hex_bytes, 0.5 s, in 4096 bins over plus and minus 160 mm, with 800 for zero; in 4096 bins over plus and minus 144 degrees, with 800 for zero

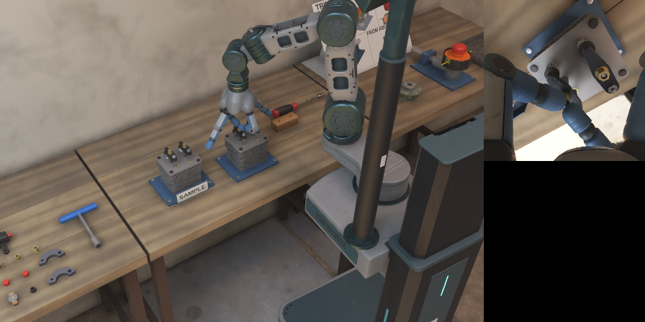R -28 1064 1347, 0 100 0, 66 0 -75, 3, tips 0 -11 128, 118 0 143, 0 11 128, -118 0 144. Base. Camera 2018, -1 66 75, 100 2 0

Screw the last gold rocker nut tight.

7FF7FF8057FF7FEB1EFFF80080080077780085D80080080088880085C800800800
